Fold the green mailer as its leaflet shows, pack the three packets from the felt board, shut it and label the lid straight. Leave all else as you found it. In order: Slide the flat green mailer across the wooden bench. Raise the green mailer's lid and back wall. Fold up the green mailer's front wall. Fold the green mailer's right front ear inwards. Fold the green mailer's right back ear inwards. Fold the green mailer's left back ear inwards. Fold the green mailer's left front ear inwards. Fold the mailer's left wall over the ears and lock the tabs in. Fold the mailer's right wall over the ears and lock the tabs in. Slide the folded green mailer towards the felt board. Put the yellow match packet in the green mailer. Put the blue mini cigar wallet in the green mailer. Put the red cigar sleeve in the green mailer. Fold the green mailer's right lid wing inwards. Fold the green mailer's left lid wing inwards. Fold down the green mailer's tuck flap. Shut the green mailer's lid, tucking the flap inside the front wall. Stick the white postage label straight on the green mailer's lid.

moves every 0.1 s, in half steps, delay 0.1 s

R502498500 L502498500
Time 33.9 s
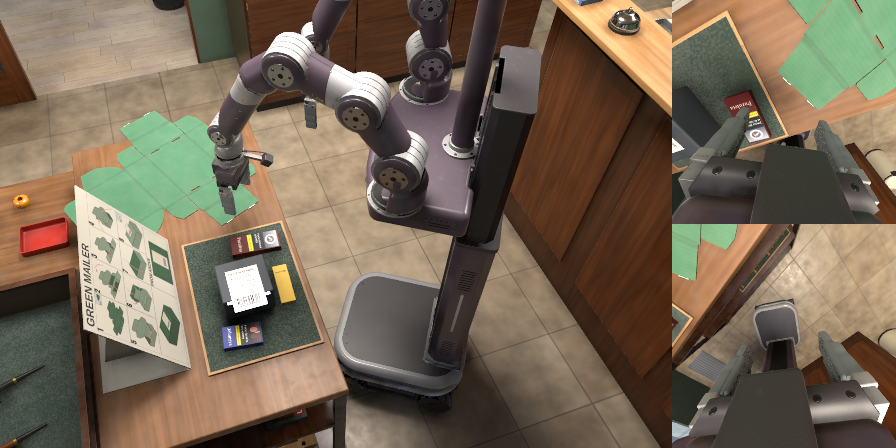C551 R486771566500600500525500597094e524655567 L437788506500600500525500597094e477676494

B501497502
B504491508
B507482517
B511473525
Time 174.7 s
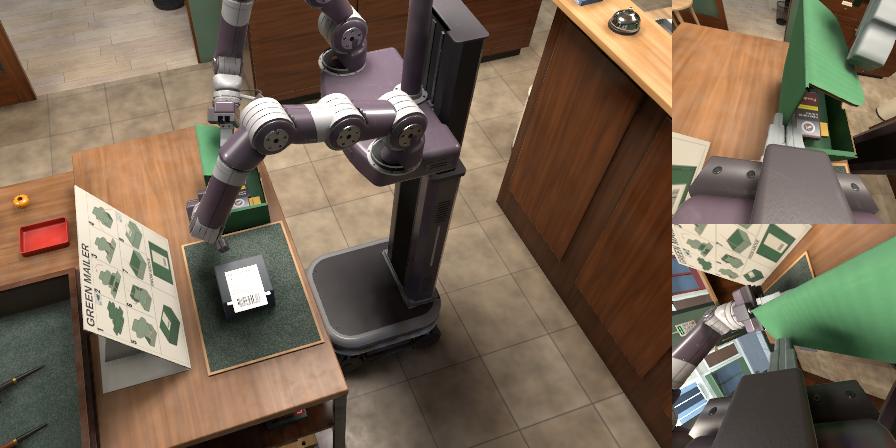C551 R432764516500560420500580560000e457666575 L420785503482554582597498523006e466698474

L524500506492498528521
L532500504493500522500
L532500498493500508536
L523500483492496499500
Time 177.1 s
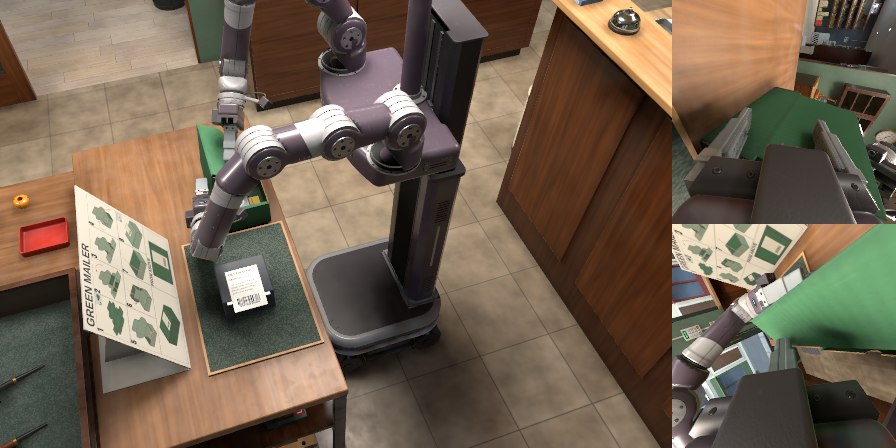C551 R433766516496559419502581559000e457667575 L414793510478534591498406535088e462716474

L502498500
R502502500 L504498500500500502500
R506508506498494500500 L510498501497494508500
R513514511496490500500 L518498501495490514500
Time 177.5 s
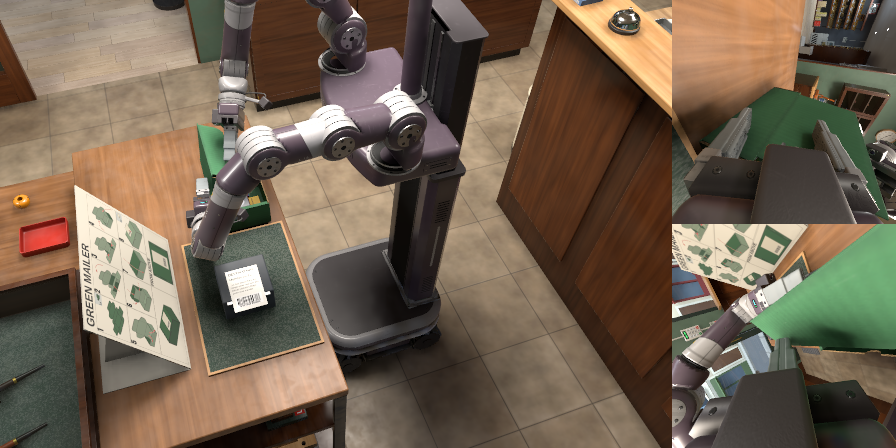C551 R434767517498559419501581559000e456668575 L414793510475534591500406535088e462715474

R523524514496500500500 L520500503495496520500
R529536514496510500500 L520500507492506524503
R529544514496516502500e479534483 L520502507492510526500
R525548512496518502500e475544478 L518502507492512526500
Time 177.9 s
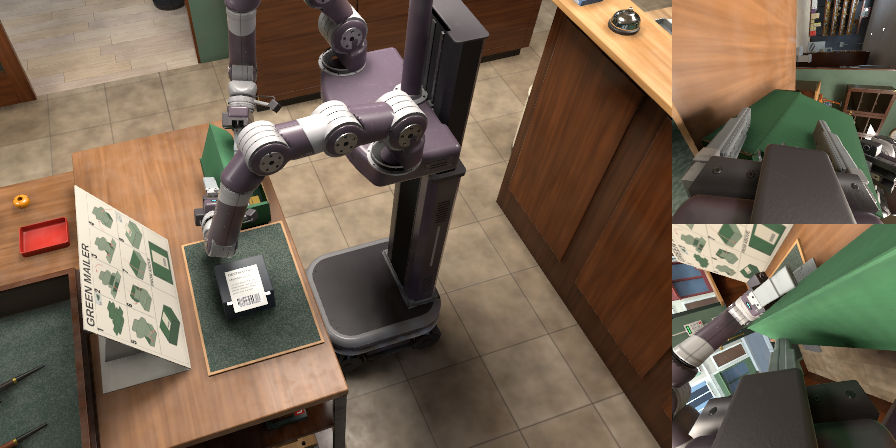C551 R441773520495555417503583555000e453673574 L417792511469534589515410540091e463712473

R521552509496516502500e474552472 L518506505492512526500
R518550505498514502500 L518508505492512524500
R514546503498512502500 L518508505493512522500
R510540503 L518508505493512520500
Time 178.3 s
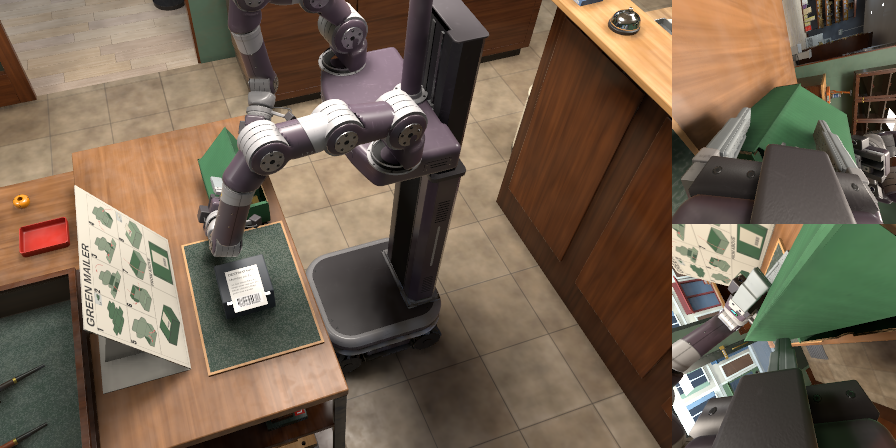C551 R446783522487553416509585553000e449683569 L419793511469534589533416544091e463712473

R506534502 L518508503493510516500
R504528500 L516508503493510512497
R502522500 L514506503493508508500
R502518500 L514506505493508508497
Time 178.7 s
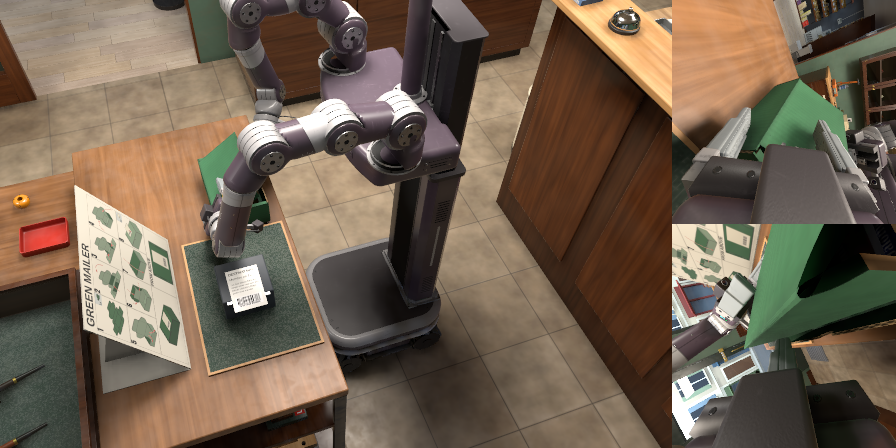C551 R448789523487553416509585553000e446690566 L420794511469535588543422546089e464712472

R502514500 L512506505493508508500
R502512500 L512506505493508508497
R502508500 L512506505494506506500
R504506500 L510506505496504504500
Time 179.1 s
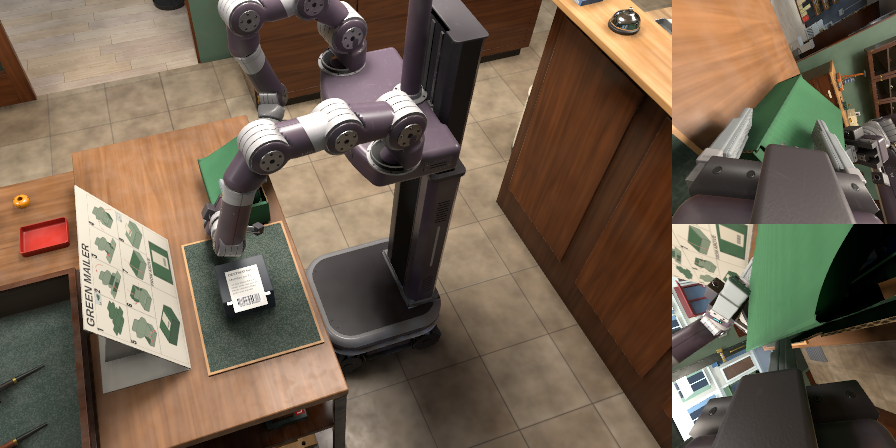C551 R449792523487553417509585553000e445694565 L421795511470537588549427548086e464711473

L510506503498504502500
L508504503498504500500
hold
hold
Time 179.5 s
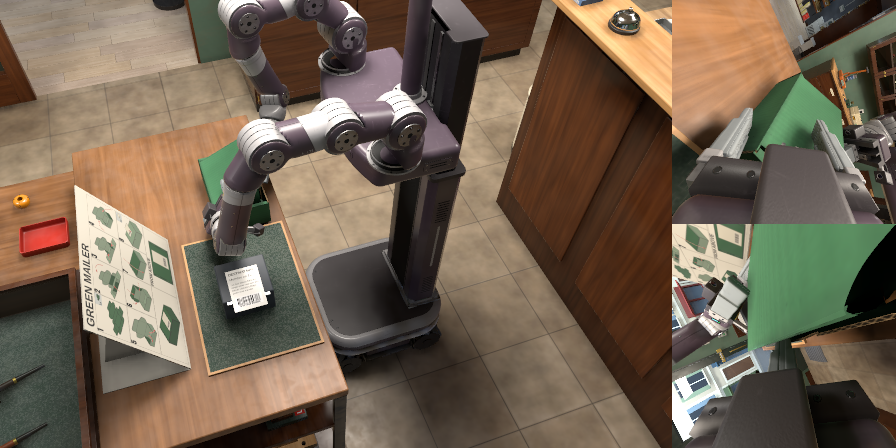C551 R450793523486554417509584553000e445695565 L421795511470537588551428548086e464711473

R515464519
R525428540 L508504503498502500500
R513406551 L510504505494504506500
R493406550e541398583 L510506505491508511497
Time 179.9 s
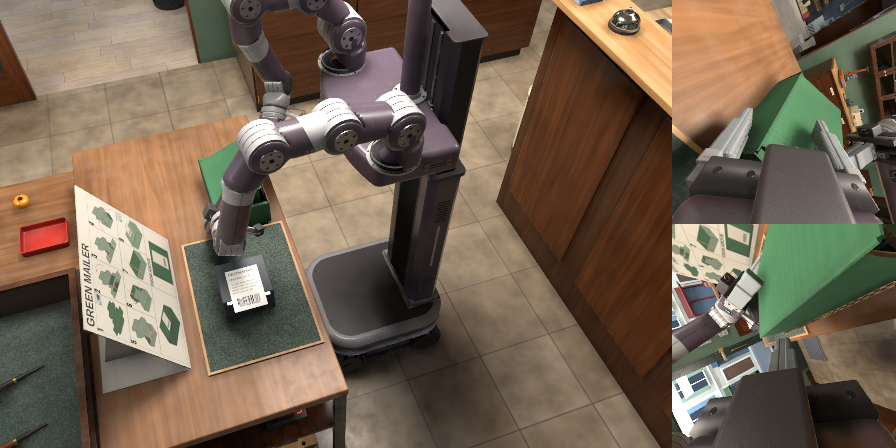C551 R453780530486554417509584553000e449682574 L422796512470538588552430548086e464710473

R490440531e534436556 L506508502489508513500
L506510500487508515496
L506510500489508515500
L504510498491508513495
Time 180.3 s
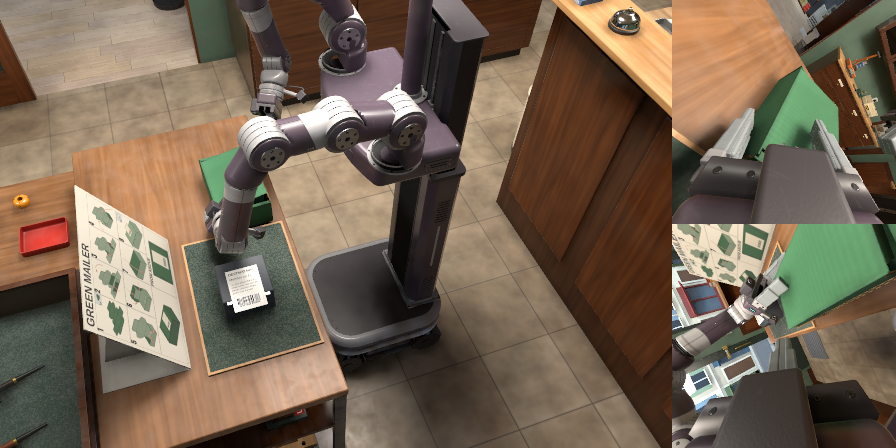C551 R451773534486553417509585553000e453674581 L423797512471541586562439550082e464710473

L504506498491506509500
L506504500493504508500
L504502500496504506500
hold
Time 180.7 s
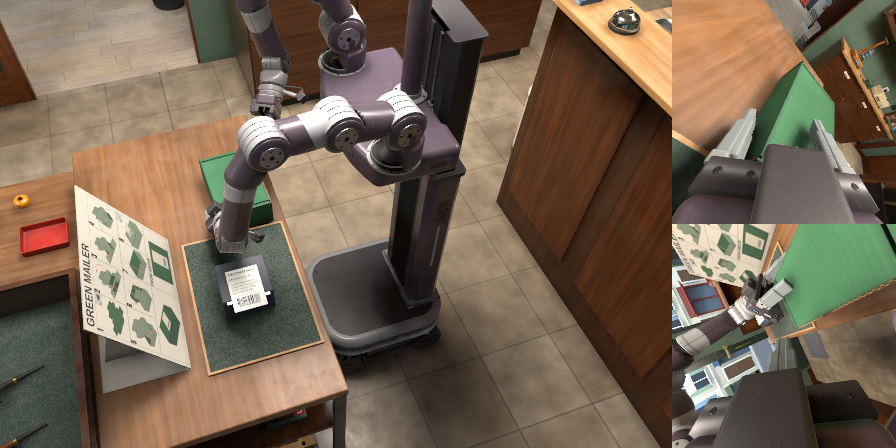C551 R451773534486553417509585553000e453674581 L424798512472543586567445550077e464710473

L502500500
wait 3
R502498502
hold
hold
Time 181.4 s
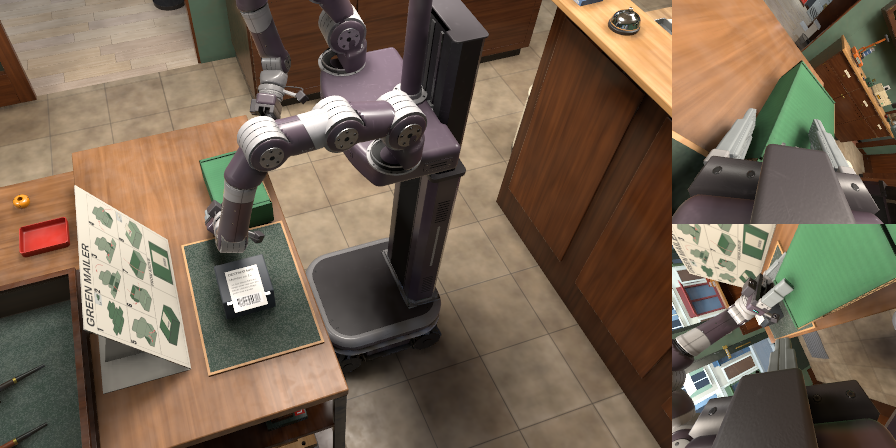C551 R451773534486553417509585553000e453674581 L424798512472543586567445550077e464710473

hold
L506468474
L509440448498500500492
R502498500 L519430429
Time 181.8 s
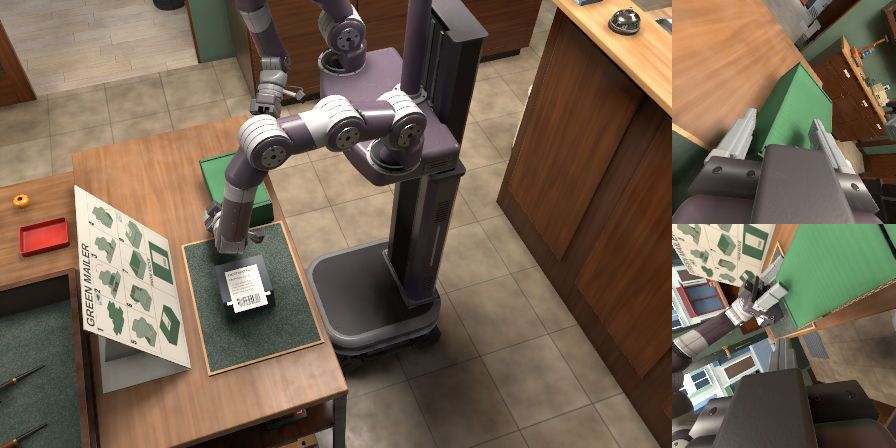C551 R451773534486553416509585552000e453674581 L424792506472544585567446550070e466704471

L529440424500496498482
L549456427499490492500
L567470432497484488491
L578482437495478484500
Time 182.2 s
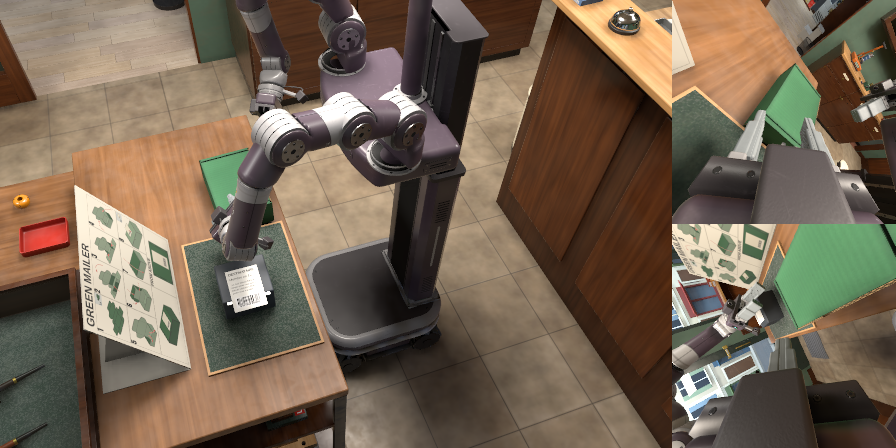C551 R451773534486553416509585553000e453673581 L434783491467547582560443556043e477694462

R496498502498504500500 L584486437493474482493
R468498500494526504500 L586486437493474482500
R436498500490550507510 L586488439495476482493
R418498499489560509500 L586488439495476480500
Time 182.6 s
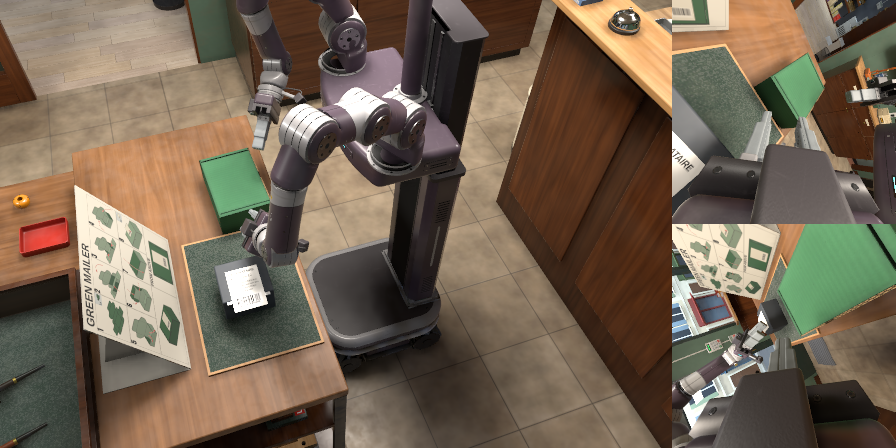C551 R444773534470549418516587547000e452676579 L452780477458555573540439569029e491685454

R414498500487562509519 L586488437493476480493
R416496501487564509500 L586488437493476482500
R418498505489566509509 L586488439493474482493
R423496509491566511500 L586488439493474480500
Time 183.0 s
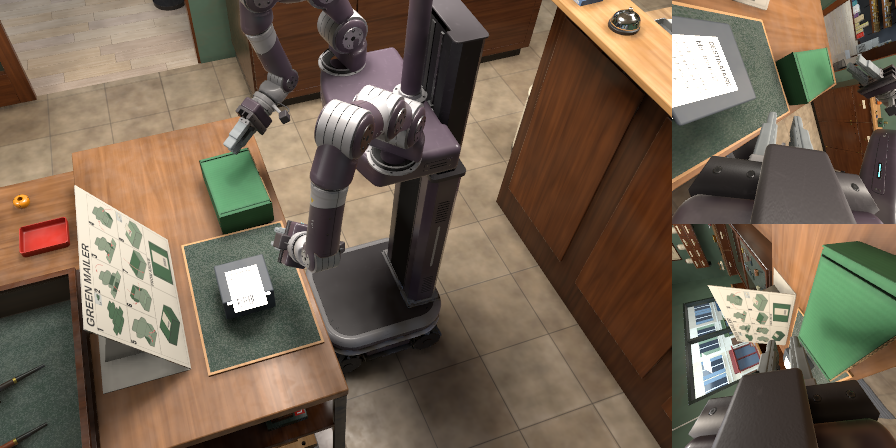C551 R426773533434540436528592529028e456682565 L470778464453564561518439577015e508677450

R433496518491564515504 L588488438493474480494
R440496526493564518500 L586490437493474480500
R444496530497566516500 L580490445493476482492
R446496531497566516500 L550492467497486488500
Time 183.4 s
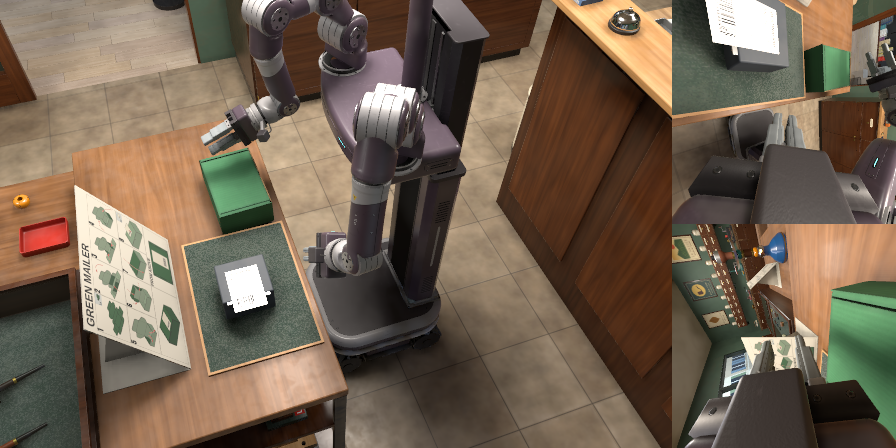C551 R412772537409529471527596511032e463687551 L488776450452572549494441581000e522672450

R448498533497566516500 L521496489498496494500
R454498531499564516500
R464498530501564516500
R476498531503564516500
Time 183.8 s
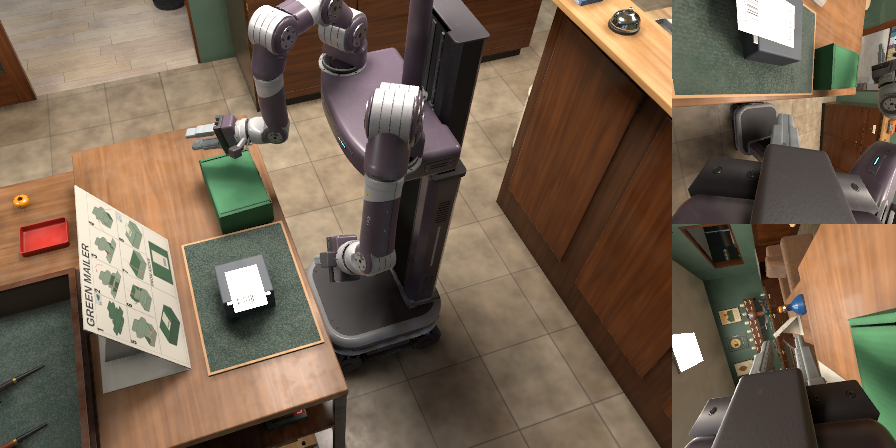C551 R402772543403518516518598499032e465694543 L491776449453574548491442581000e523671450

R486498529505564514500 L502498502
R490498527507564514500
R490498527507562514500
R492498530507562514500
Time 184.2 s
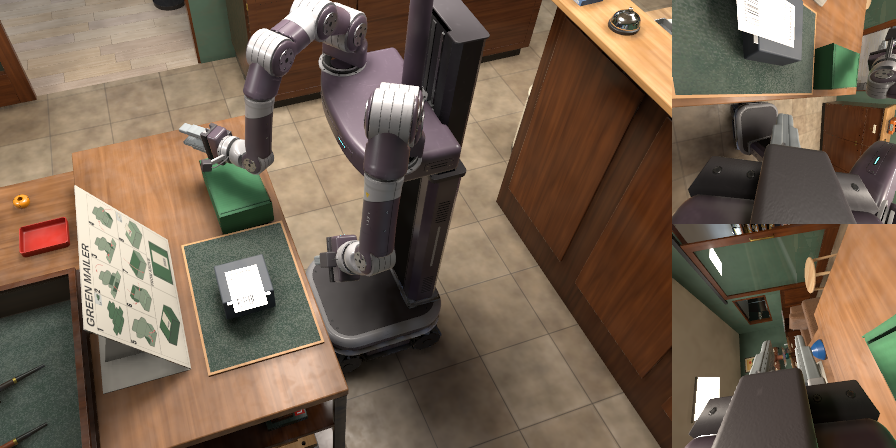C551 R399772549419507558506600498032e461705537 L491776449453574548491442581000e523671450

R492500528507558512500
R497500518505538508500
hold
hold
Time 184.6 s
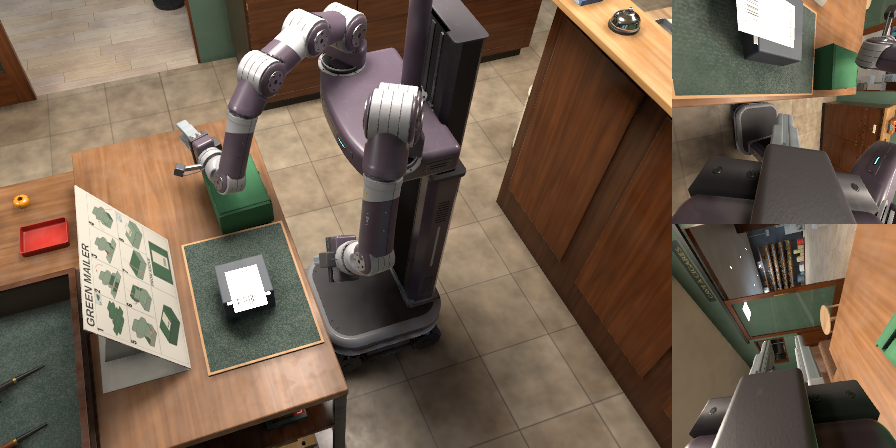C551 R398773552439500579500600500032e457715536 L490776449453574548491442581000e523671450

hold
hold
L500498502
hold
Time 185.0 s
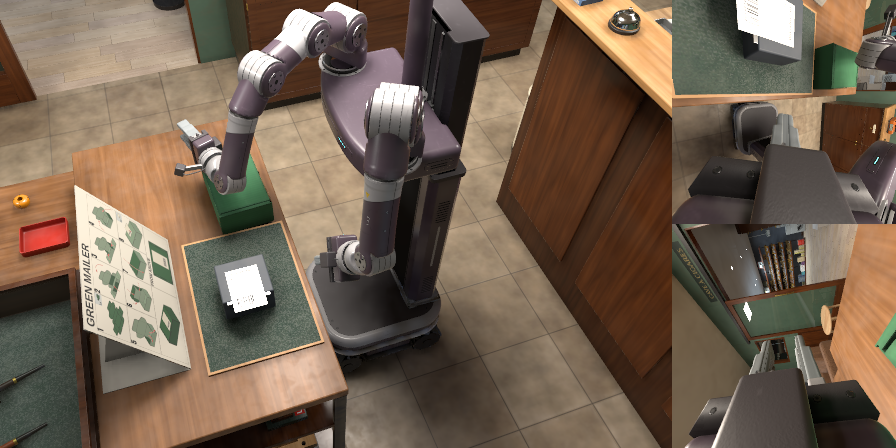C551 R398772552438500579500600501032e457715536 L491776449453574548491442581000e523671450

R500500504 L500496504
hold
R502498504
hold
hold
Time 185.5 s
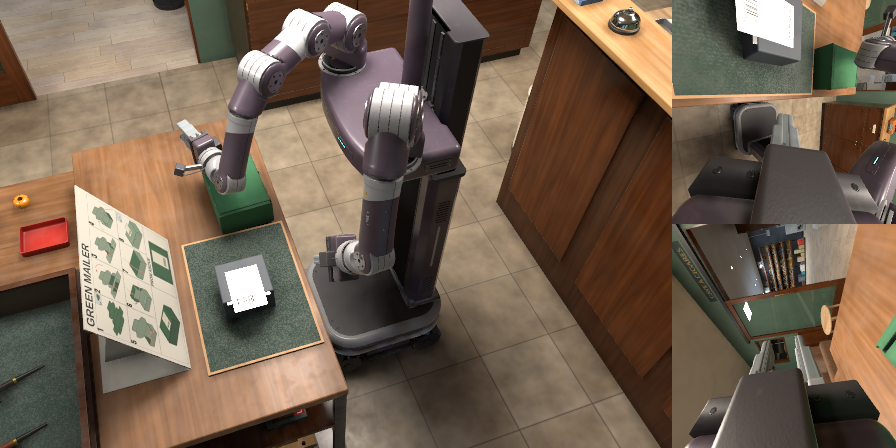C551 R398773552438500579500600501032e457715536 L490776449453574548491442581000e523671450

B500503502
B499510509
B498519520
B496530530
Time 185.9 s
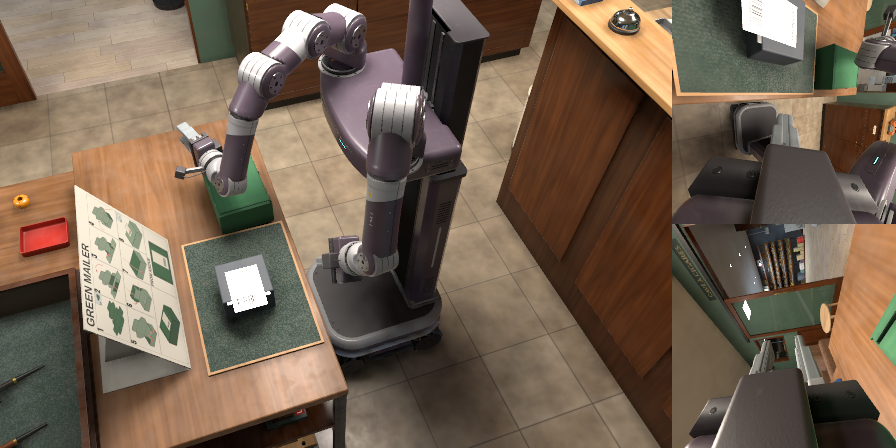C551 R399773546436500577500600500032e459715531 L495776445452574546489442581000e528671446

B495540539
B494548547
B493553553
B492558558
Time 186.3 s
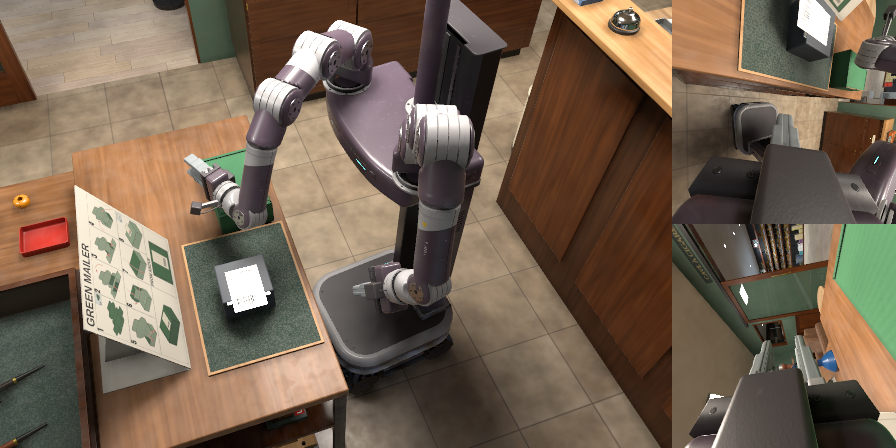C551 R412773509426500567500600501032e473715503 L520776422446574539478442579000e552671429

B491560560
L502498504 B491561560
B491560560
B492557557
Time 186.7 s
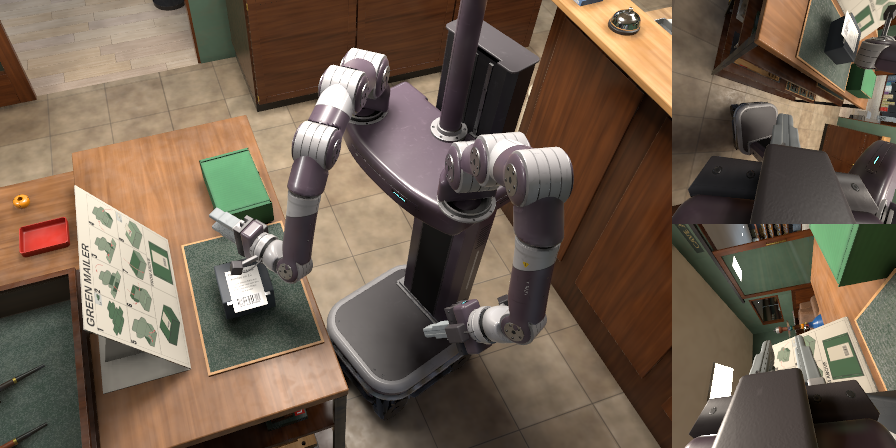C551 R435772466415500553500600501032e496715471 L557776399439574529465442573000e588671412

B493553552
B494546545
B495537537
B496528528
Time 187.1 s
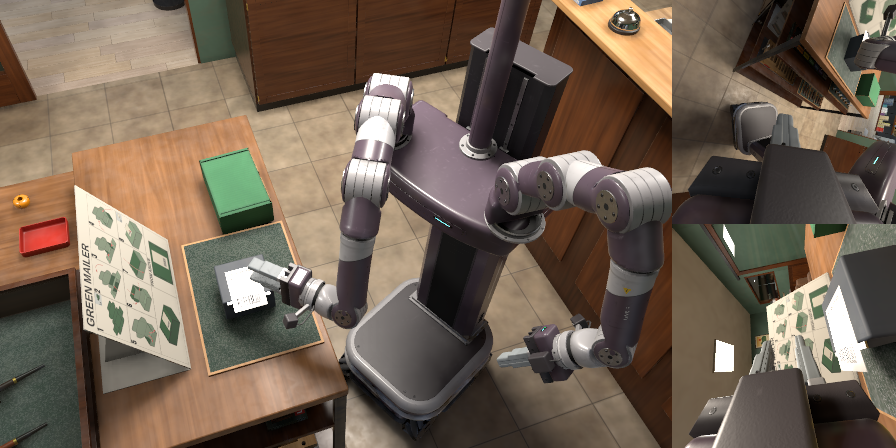C551 R459772435409499541500600501032e517715449 L588776386436574521455442568000e616671403

B498518518
hold
hold
hold
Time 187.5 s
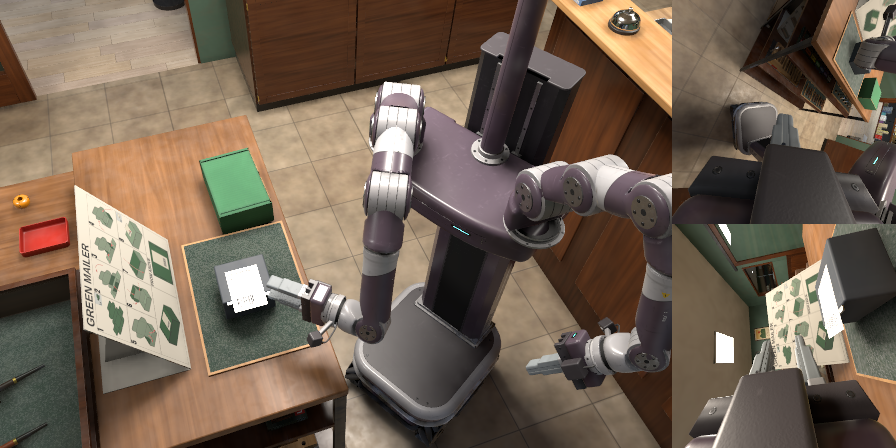C551 R464773429408500538500600501032e523715444 L595776384435574518453442566000e623670402

hold
hold
hold
hold
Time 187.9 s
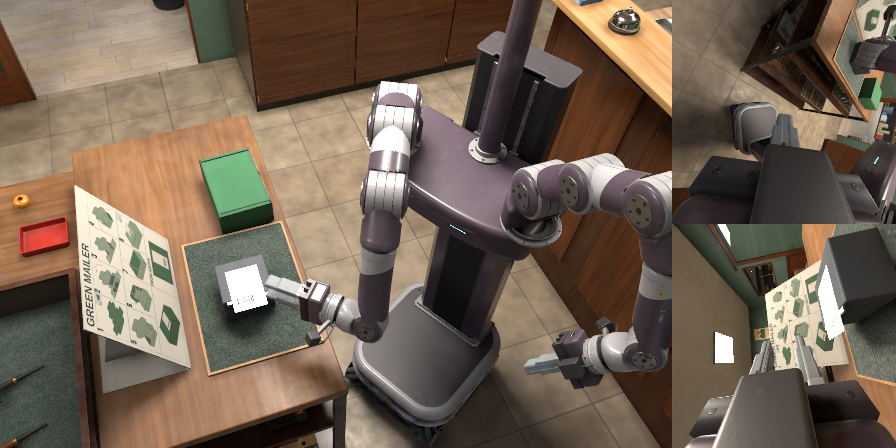C551 R464772429408500538500600501032e523715444 L595776384435574518453442566000e623671401

hold
hold
hold
R510538499
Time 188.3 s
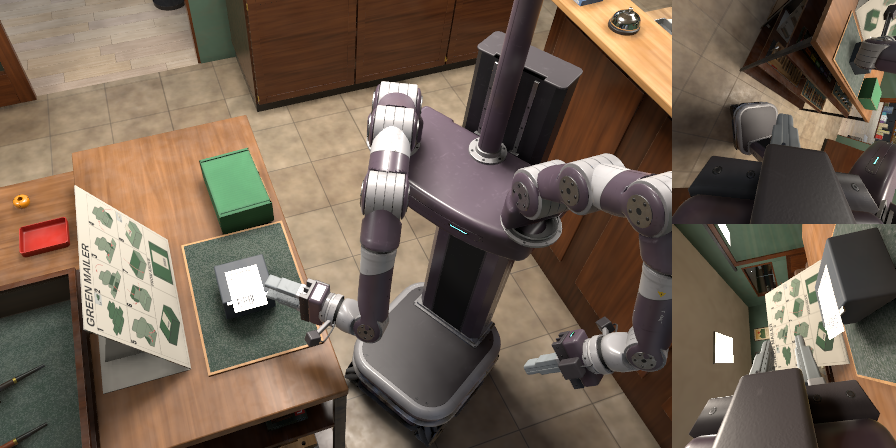C551 R464773429408500538500600501032e523715444 L595776384435574518453442566000e623671401

R516580493500498500500
R514594493498496500500
R504584498
R485560509
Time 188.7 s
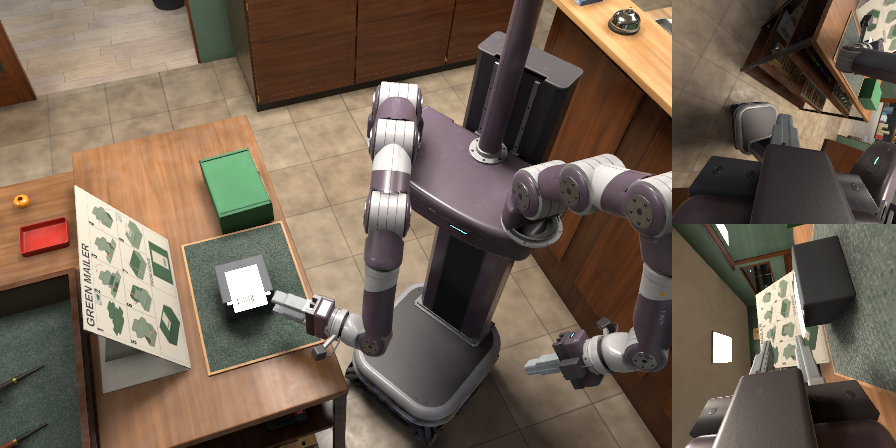C551 R466790428407500537500600500032e525732443 L595776384435574518453442566000e623671402

R465532518
R457512521
R459504519
R475500512
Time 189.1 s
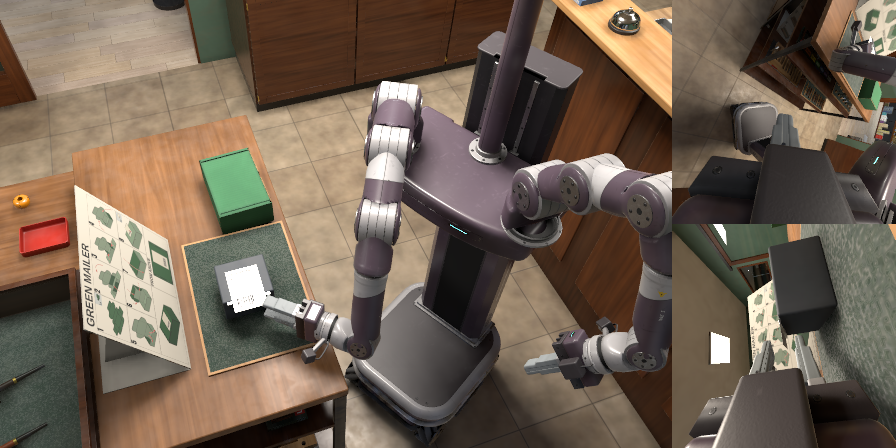C551 R458795431407500537500600500032e519736445 L595776384435574518453442566000e623671402

hold
hold
hold
R500498502500500500468
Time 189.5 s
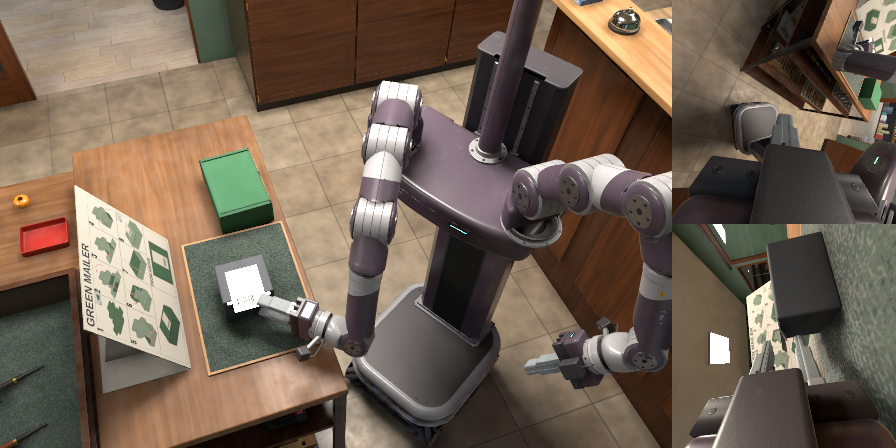C551 R457795431407500537500600500032e518736445 L595776384435574519453442566000e623671401

hold
hold
R500500504
hold
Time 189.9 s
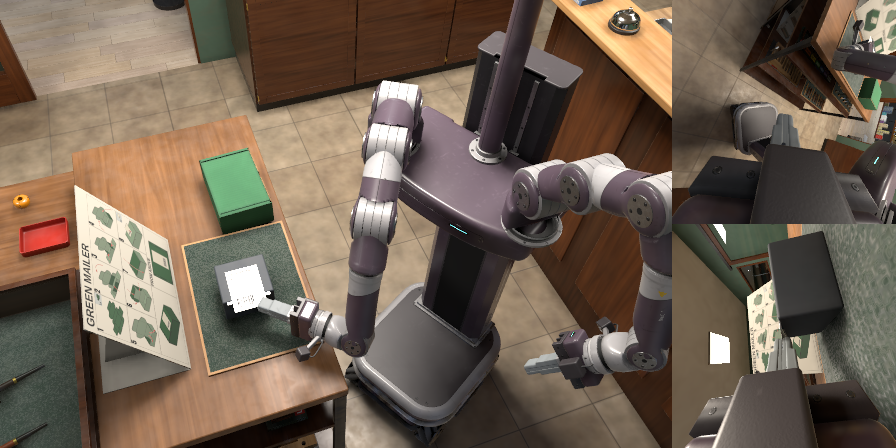C551 R457794431407500537500600500000e518736445 L595776384435574519453442566000e623671401

hold
R500474504
R500442504
R500408502
R502396502
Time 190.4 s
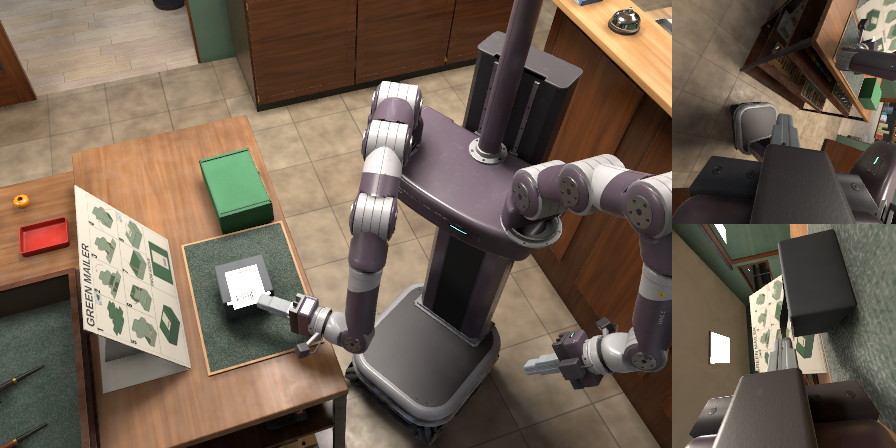C551 R457787432407500537500600500000e518724444 L595776384435574519453442566000e623671401

R502426502
R500472504
hold
hold
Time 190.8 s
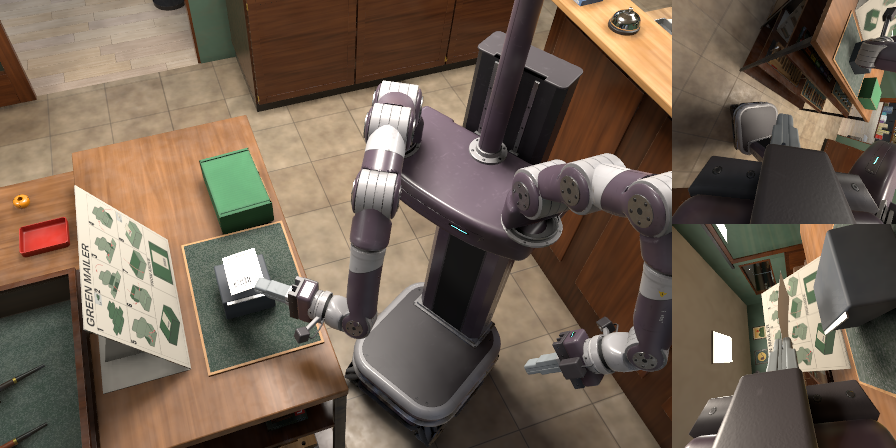C551 R457775432407500537500600500000e518716445 L595776384435574519453442566000e623671401

hold
B500494495
B500484486
B499472476
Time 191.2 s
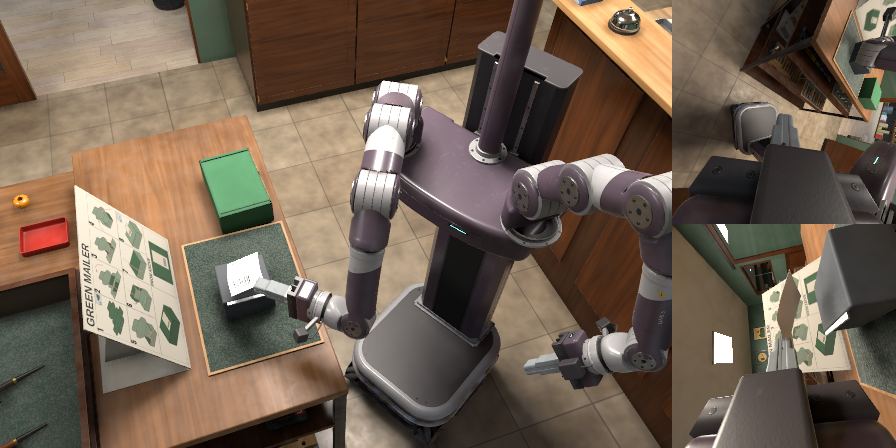C551 R456774433407500538500600500000e515716448 L593776385435574519454442567000e619671403

B498462467
B497452459
B497445453
B496439447
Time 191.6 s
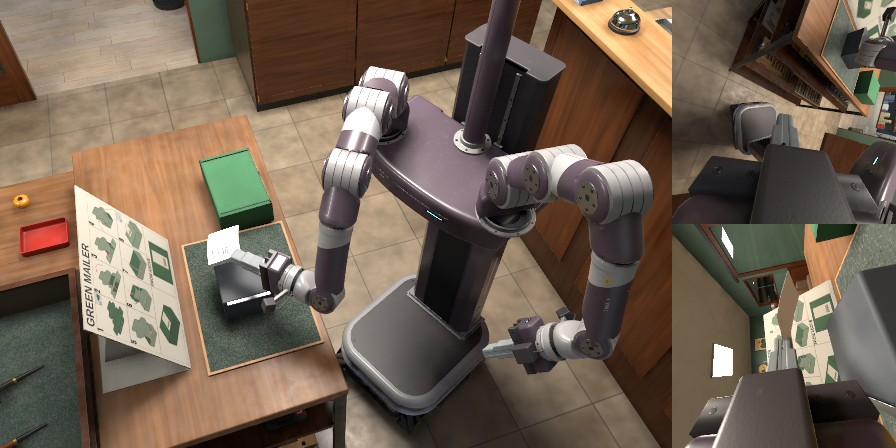C551 R436775460412500547500600500000e496716470 L568776397438574526461442571000e594670413

B496435443
B496433442
B496433443
B496437445
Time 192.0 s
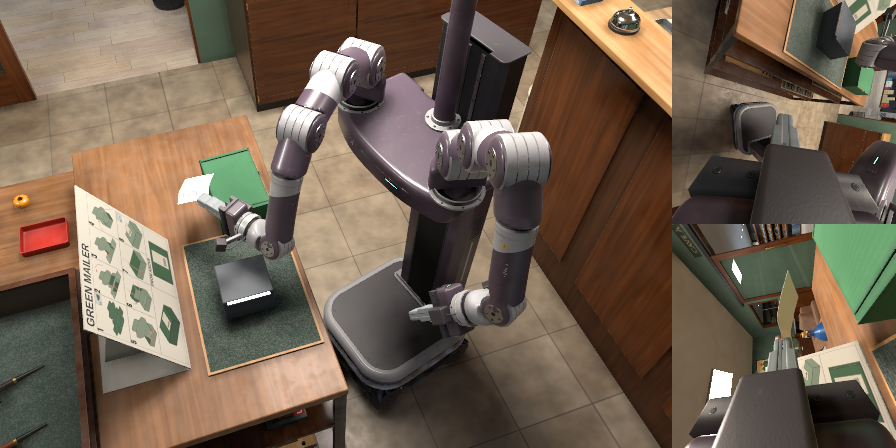C551 R413775505421500562500600500000e473716505 L532776421443574536473442577000e560671432

B496441448
B497448455
B498455462
B498466470
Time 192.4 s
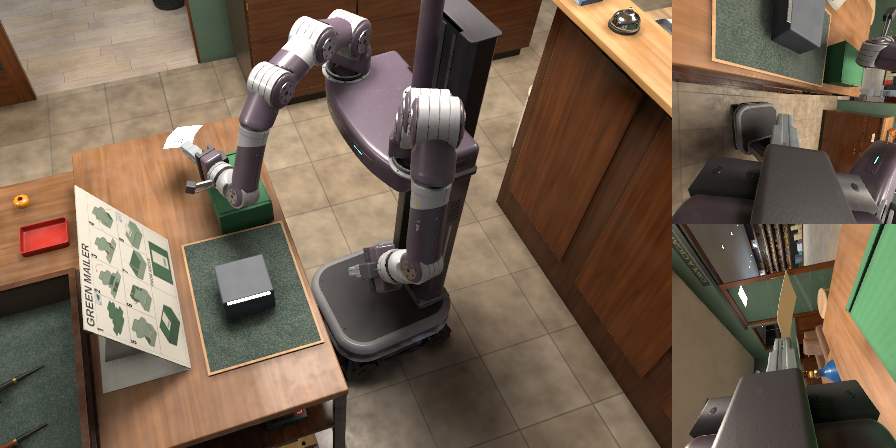C551 R399775547431500572500600500000e459716536 L505776447449574544485442580000e535671452

B499477480
B500489490
hold
hold
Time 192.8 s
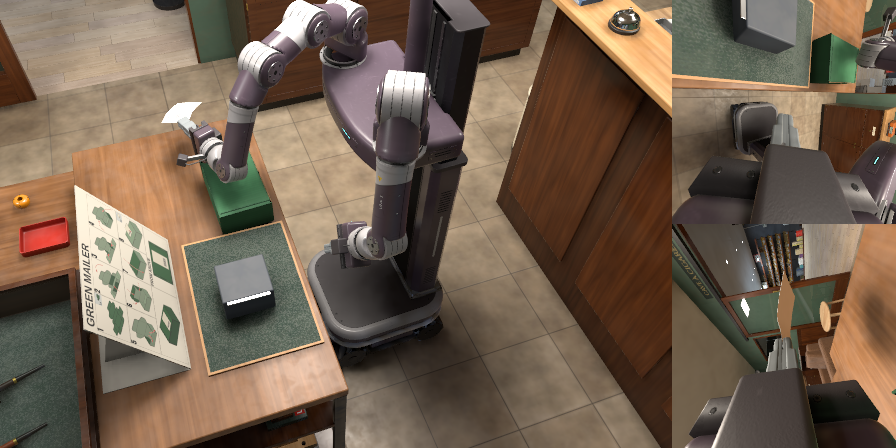C551 R395775563435500576500600500000e456716545 L496776457451574546489442581000e529671458

hold
hold
hold
R500498496500474500500
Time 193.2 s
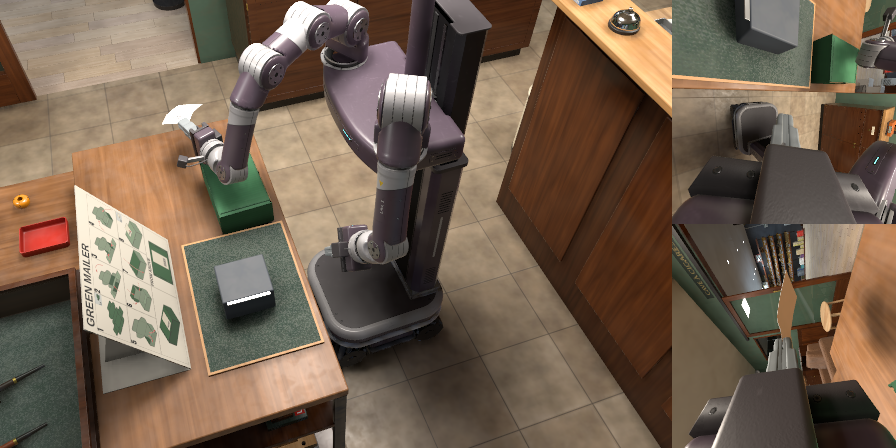C551 R396775561435500576500600500000e456716545 L496776456451574546489442581000e529671458

R503498484500448500500
R505498478500438500500
R503498480500438500500
R505500482500436498500
